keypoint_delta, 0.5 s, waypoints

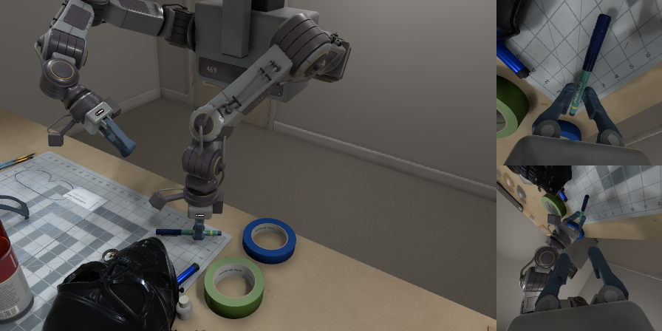R -223 368 606, 71 66 -25, -42 68 61, 27. L -70 527 544, -5 100 1, -9 -2 100, 9. Base. Camera 558, 4 55 84, 100 -7 0

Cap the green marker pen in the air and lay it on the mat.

R499499500501500500501500500 L493515501510501516517501482
